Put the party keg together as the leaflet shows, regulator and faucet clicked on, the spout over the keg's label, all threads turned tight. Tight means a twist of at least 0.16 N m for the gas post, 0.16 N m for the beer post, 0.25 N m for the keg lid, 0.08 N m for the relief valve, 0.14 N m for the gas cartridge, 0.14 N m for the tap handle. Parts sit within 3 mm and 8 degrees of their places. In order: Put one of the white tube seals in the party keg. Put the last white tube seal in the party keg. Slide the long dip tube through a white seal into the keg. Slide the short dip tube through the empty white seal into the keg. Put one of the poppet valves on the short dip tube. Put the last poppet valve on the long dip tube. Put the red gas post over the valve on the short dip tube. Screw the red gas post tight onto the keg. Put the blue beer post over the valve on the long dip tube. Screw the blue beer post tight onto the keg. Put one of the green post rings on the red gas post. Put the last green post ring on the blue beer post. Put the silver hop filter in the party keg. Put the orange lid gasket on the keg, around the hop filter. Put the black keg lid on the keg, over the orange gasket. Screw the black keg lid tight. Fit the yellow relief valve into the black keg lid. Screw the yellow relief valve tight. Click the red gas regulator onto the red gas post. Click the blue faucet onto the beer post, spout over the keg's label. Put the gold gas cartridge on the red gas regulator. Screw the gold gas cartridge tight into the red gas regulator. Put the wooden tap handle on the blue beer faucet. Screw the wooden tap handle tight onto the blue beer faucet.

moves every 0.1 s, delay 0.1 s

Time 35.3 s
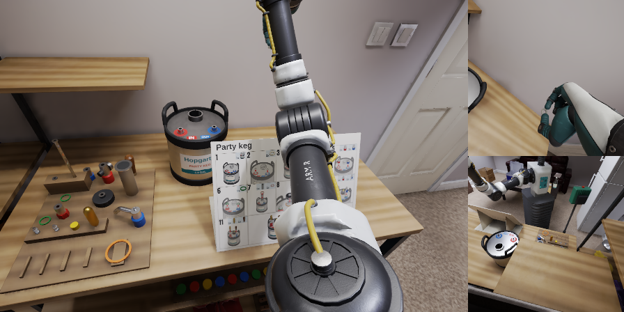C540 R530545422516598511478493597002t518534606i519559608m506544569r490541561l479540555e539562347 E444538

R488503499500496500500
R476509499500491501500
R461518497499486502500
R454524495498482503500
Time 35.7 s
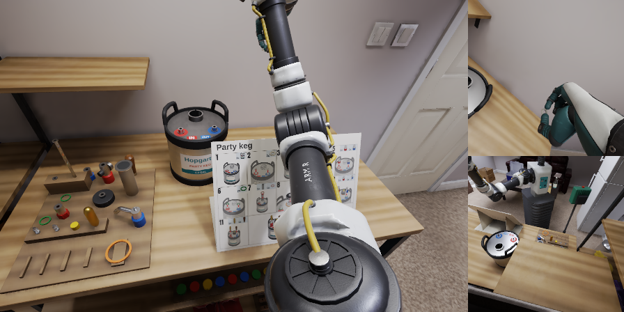C541 R524548422515598512471493595002t518534606i519559608m506544569r490541561l479540555e539563347 E444538

R449528491498480503500
R449530488498479503500
R449530484498480503500
R450530481497480503500
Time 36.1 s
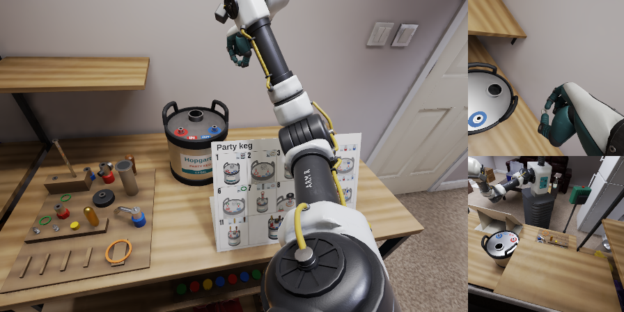C541 R505559419509599513448494585002t518534606i519559608m506544569r490541561l479540555e543568345 E444538

R450530478497480503500
R452531476497480503500
R453532474497479503500
R456531472497479502500
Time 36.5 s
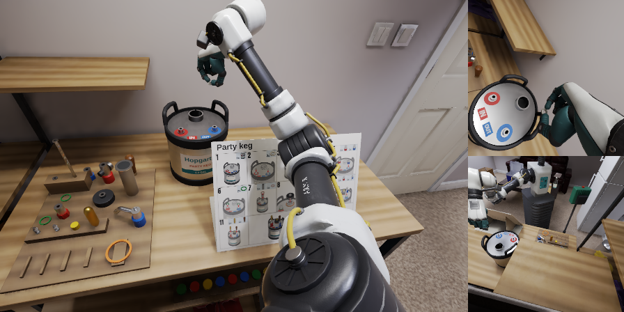C540 R486572411503599510427495569002t518534606i519559608m506544569r490541561l479540555e544574344 E444538

R459532471497480502500
R461535471497480501500
R470538475497481501500
R478538481498483501500
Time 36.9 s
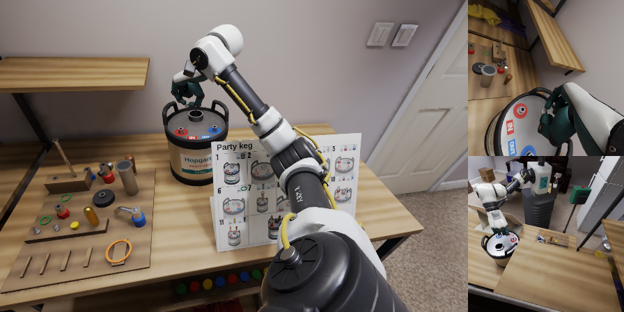C540 R469587399499600506410496544002t518534606i519559608m506544569r490541561l479540555e540583341 E444538

R489533489498489501500
R496524495499495501500
R500513498
hold
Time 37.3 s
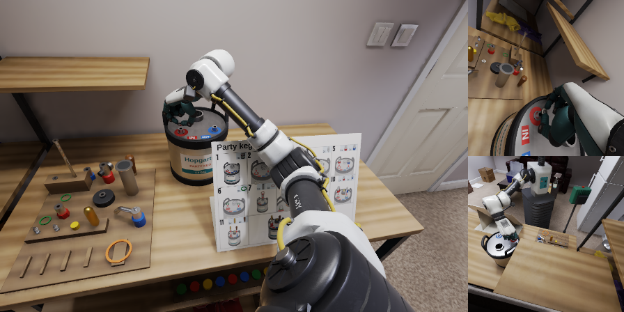C540 R466598397497600504406496535002t518534606i519559608m506544569r490541561l479540555e542587340 E444538

hold
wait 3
R501498499
hold
R501498499
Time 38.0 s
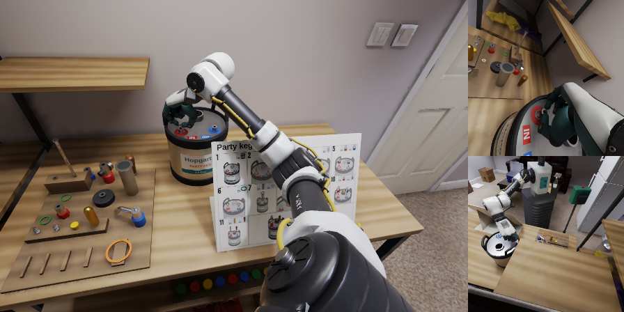C540 R466598397497600504406496535002t518534606i519559608m506544569r490541561l479540555e543587339 E444538

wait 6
R500500499
R500501499
R501502498
R501501498501500500500
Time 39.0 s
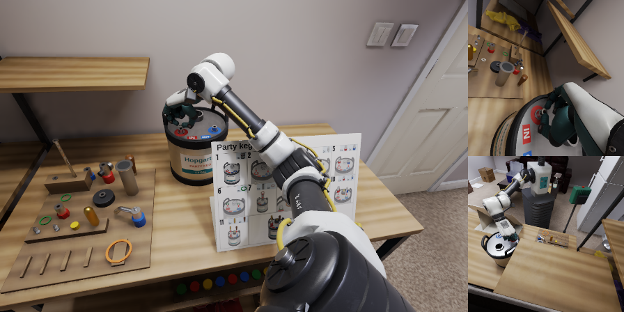C540 R466599397497600504406496535002t518534606i519559608m506544569r490541561l479540555e543587339 E444538

R501501498
R500501499
R500501499
R500501499
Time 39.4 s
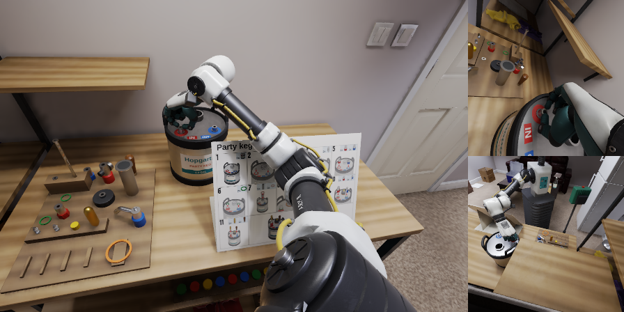C540 R466600397497600505406496535002t518534606i519559608m506544569r490541561l479540555e544587339 E444538

hold
R500498499
hold
R500498498
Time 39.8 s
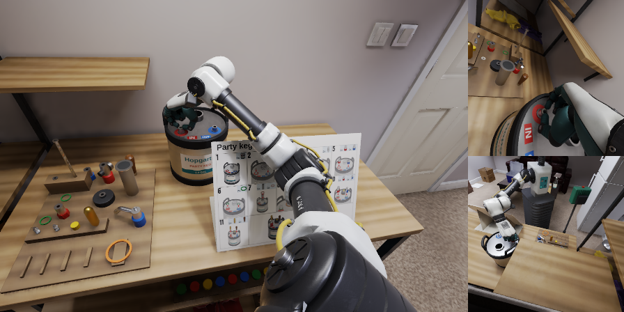C540 R466600397497600505406496535002t518534606i519559608m506544569r490541561l479540555e544587339 E444538

hold
R501498498
hold
hold
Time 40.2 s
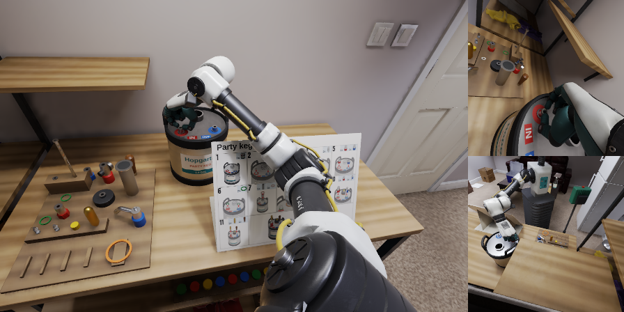C540 R466600397497600505406496535002t518534606i519559608m506544569r490541561l479540555e544587339 E444538

Rt500501500i500499500
Rt500498500i500502500
Rt500497500i500503500
Ri500504500
Ri499503500m500500503r500500502l500500502
Rm500500504r500499503l500499503
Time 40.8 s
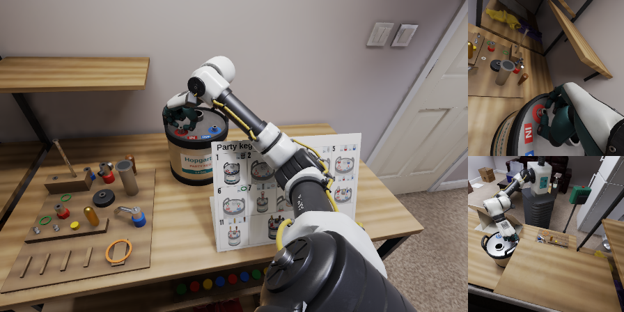C540 R467600397497600505406496535006t518531606i519562608m506544569r490541561l479540555e545587339 E444538

Rm500500504
Rm500500503r500500502l501499502
Rr500500502
Rl500500501
Rl500500501
Rr500500501
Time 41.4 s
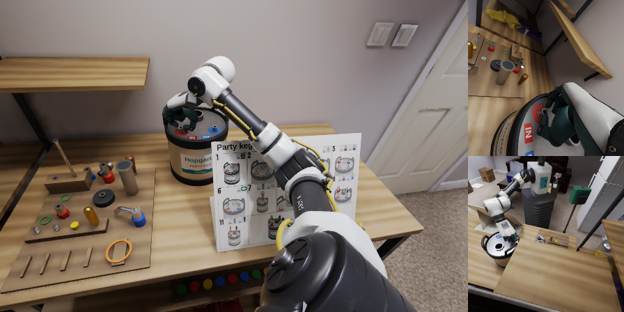C540 R467600397497600505406496535007t518531606i518563608m506543574r490540565l479539559e545587339 E444538

hold
R500498498
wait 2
R499489496
R498481492
R492482480500498500500
R485494467500496500500
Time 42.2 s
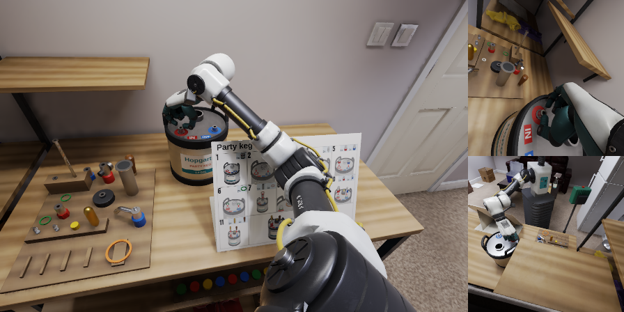C541 R466598396497600505406496535007t518531606i518563608m506543574r490540566l479539560e544586339 E444538

R478509456499493500500
R474517453499491500500
R471523453499489500500
R468525455499487500500
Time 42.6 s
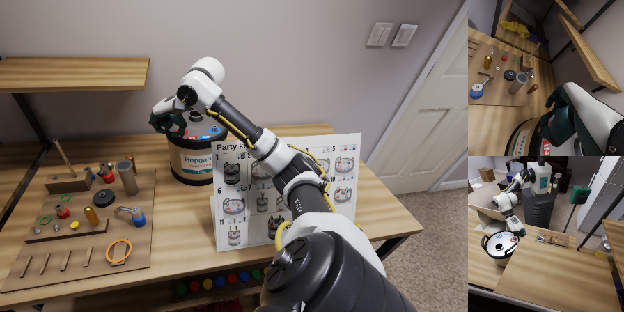C540 R458600380497600504403496526007t518531606i518563608m506543574r490540566l479539560e541594336 E444538

R466527457499487500500
R463527459499486500500
R461527462499486500500
R460526466499486500500
